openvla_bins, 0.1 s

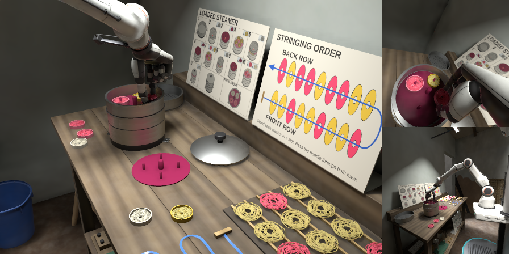R -137 -108 1199, 2 89 46, 27 -44 85, 30, tips 21 31 176, 21 101 178, 9 64 89, -14 60 80, -31 60 72. Base. Camera 613, -1 -89 -45

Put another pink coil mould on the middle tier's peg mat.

128 129 129 128 128 128 28 128 128 128 128 128 128 128 128 128 128 128 128 128 128 128 128 128 128
